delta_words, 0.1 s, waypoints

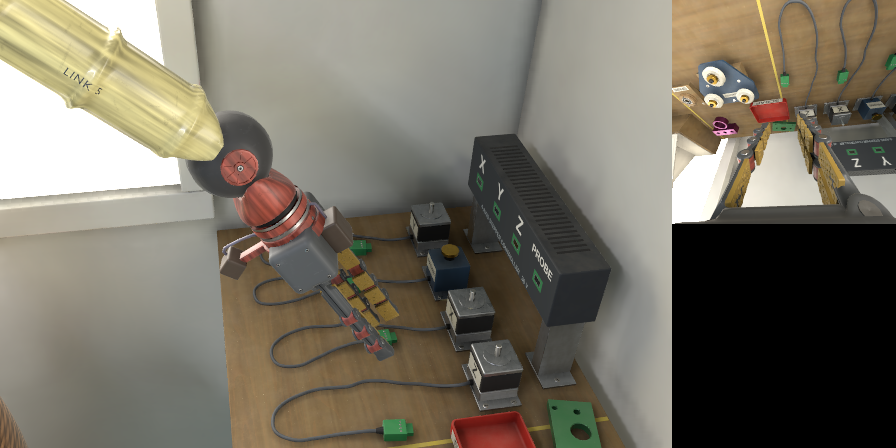R 53 607 599, 54 84 2, -4 1 100, 44. Camera 812, 1 61 79, 100 -1 0

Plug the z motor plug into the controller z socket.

R down 35 tipaway 0
